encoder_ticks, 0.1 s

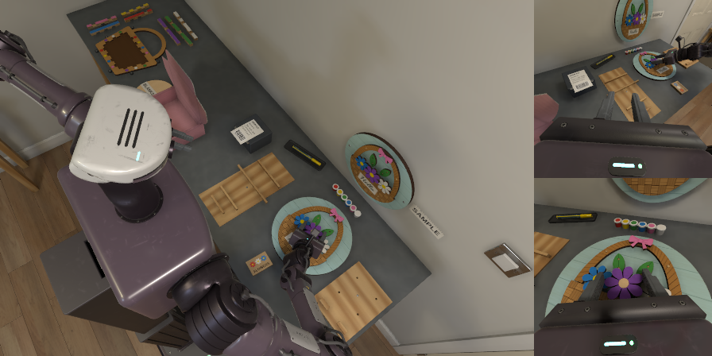R joints 36 41 -99 87 26 -24 -116, 498 -97 892, 74 34 -57, 41 -91 -1, 69. L joints 48 124 -120 131 19 28 -133, 264 339 1107, 69 -51 -51, -59 -81 0, 30. Torso joints 932. Base. Camera 74 -308 2063, 30 36 -88, 81 -58 4
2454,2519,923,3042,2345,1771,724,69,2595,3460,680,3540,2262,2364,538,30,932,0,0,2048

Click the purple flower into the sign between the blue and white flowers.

2452,2520,921,3044,2354,1771,718,80,2595,3459,679,3540,2263,2365,537,30,932,0,0,2048
